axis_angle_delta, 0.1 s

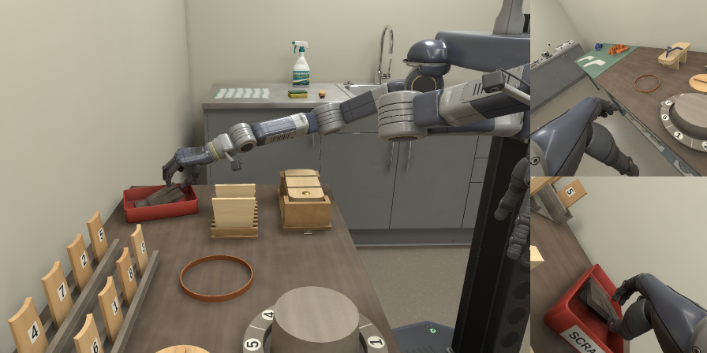R 786 -350 60, 48 -26 -84, 88 16 45, 28, tips 15 25 124, 23 68 125, 6 68 125, -10 40 66, -21 39 60. L 404 435 250, 22 -14 -97, -57 -82 -1, 96, tips 15 12 123, 21 -106 124, 4 -106 125, -13 -107 122, -28 -104 102. Base. Camera 866 823 525, -27 -89 -36, -96 29 0

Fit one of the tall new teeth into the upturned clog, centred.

right position: -2.0 -0.4 1.0; rotation: 0.32 0.94 0.13 0.1; gripper: 2.8; thumb: 0.0 0.0 0.0; index: 0.0 0.0 0.0; middle: 0.0 0.1 0.0; ring: 0.0 0.0 -0.1; little: 0.0 0.0 0.0
left position: 0.0 0.0 0.0; rotation: 0.86 -0.50 0.05 0.1
base: 0.0 0.0 0.0
